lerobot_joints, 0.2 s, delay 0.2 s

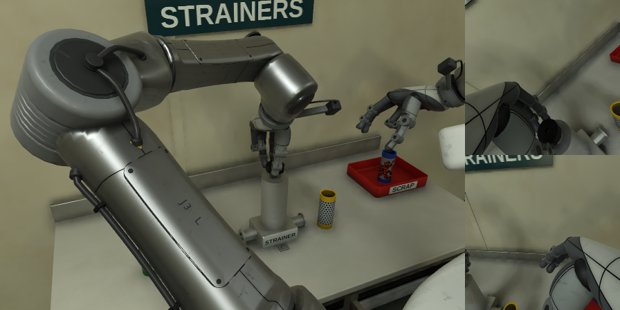R joints 57 96 -14 128 -84 72 -92, 453 -219 231, 18 57 -80, 96 -29 0, 80, tips 11 3 134, 25 99 136, 7 99 136, -11 43 71. L joints 130 55 -97 107 -83 61 -116, 522 4 188, 1 0 -100, -95 30 -1, 27, tips 15 -27 133, 27 -74 136, 6 -67 134, -11 -46 61. Torso joints 498. Base. Camera -29 402 574, 77 -43 -47, -49 -87 -2
{"right_j1.pos": 57.0, "right_j2.pos": 96.0, "right_j3.pos": -13.8, "right_j4.pos": 127.9, "right_j5.pos": -83.6, "right_j6.pos": 71.8, "right_j7.pos": -92.5, "right_grip.pos": 77, "right_thumb_x.pos": 10.8, "right_thumb_y.pos": 3.3, "right_thumb_z.pos": 134.1, "right_index_x.pos": 25.5, "right_index_y.pos": 98.8, "right_index_z.pos": 135.7, "right_middle_x.pos": 7.2, "right_middle_y.pos": 99.2, "right_middle_z.pos": 135.6, "right_ring_x.pos": -10.6, "right_ring_y.pos": 43.2, "right_ring_z.pos": 71.2, "left_j1.pos": 129.9, "left_j2.pos": 54.6, "left_j3.pos": -96.7, "left_j4.pos": 107.3, "left_j5.pos": -82.8, "left_j6.pos": 61.3, "left_j7.pos": -116.1, "left_grip.pos": 27, "left_thumb_x.pos": 14.7, "left_thumb_y.pos": -26.8, "left_thumb_z.pos": 133.4, "left_index_x.pos": 26.9, "left_index_y.pos": -73.8, "left_index_z.pos": 136.0, "left_middle_x.pos": 5.6, "left_middle_y.pos": -67.2, "left_middle_z.pos": 133.8, "left_ring_x.pos": -10.8, "left_ring_y.pos": -46.5, "left_ring_z.pos": 60.6, "t1.pos": 498.4, "forward.pos": 0.0, "left.pos": 0.0, "turn_left.pos": 0.0}

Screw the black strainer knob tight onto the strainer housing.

{"right_j1.pos": 56.4, "right_j2.pos": 96.6, "right_j3.pos": -13.3, "right_j4.pos": 128.0, "right_j5.pos": -83.2, "right_j6.pos": 71.4, "right_j7.pos": -92.7, "right_grip.pos": 77, "right_thumb_x.pos": 11.0, "right_thumb_y.pos": 2.4, "right_thumb_z.pos": 134.2, "right_index_x.pos": 25.6, "right_index_y.pos": 98.8, "right_index_z.pos": 135.6, "right_middle_x.pos": 6.5, "right_middle_y.pos": 100.0, "right_middle_z.pos": 135.6, "right_ring_x.pos": -10.7, "right_ring_y.pos": 43.7, "right_ring_z.pos": 70.6, "left_j1.pos": 127.1, "left_j2.pos": 56.2, "left_j3.pos": -94.3, "left_j4.pos": 107.2, "left_j5.pos": -80.9, "left_j6.pos": 58.4, "left_j7.pos": -125.2, "left_grip.pos": 10, "left_thumb_x.pos": 16.1, "left_thumb_y.pos": -61.3, "left_thumb_z.pos": 120.6, "left_index_x.pos": 23.0, "left_index_y.pos": -48.5, "left_index_z.pos": 126.9, "left_middle_x.pos": 6.3, "left_middle_y.pos": -59.0, "left_middle_z.pos": 129.9, "left_ring_x.pos": -10.7, "left_ring_y.pos": -46.5, "left_ring_z.pos": 60.6, "t1.pos": 498.4, "forward.pos": -0.1, "left.pos": 0.0, "turn_left.pos": 0.0}
